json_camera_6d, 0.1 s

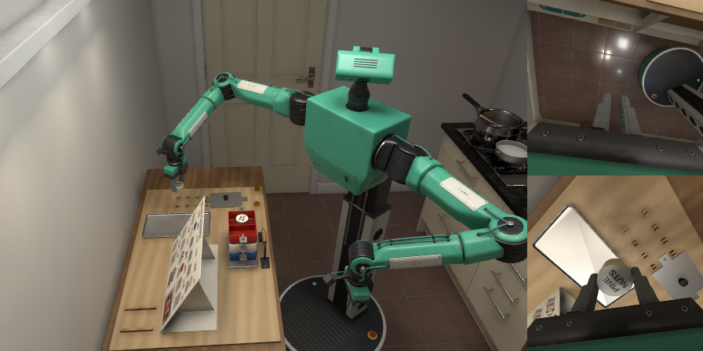R -376 44 1901, -2 81 58, 44 -51 74, 49. L 265 395 1304, -2 82 57, -8 -57 82, 14. Base. Camera 1308, 2 -82 -57
{"right": {"position": [-0.376, 0.044, 1.901], "rotation": [-0.899, -0.272, 0.344, 0.438, -0.514, 0.738], "gripper": 0.049}, "left": {"position": [0.265, 0.395, 1.304], "rotation": [-0.996, 0.030, -0.080, -0.082, -0.573, 0.816], "gripper": 0.014}, "base": [0.000, 0.000, 0.000]}

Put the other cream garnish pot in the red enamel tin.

{"right": {"position": [-0.321, 0.030, 1.864], "rotation": [-0.834, -0.331, 0.441, 0.551, -0.471, 0.689], "gripper": 0.047}, "left": {"position": [0.265, 0.395, 1.304], "rotation": [-0.996, 0.029, -0.080, -0.082, -0.574, 0.815], "gripper": 0.014}, "base": [0.000, 0.000, 0.000]}
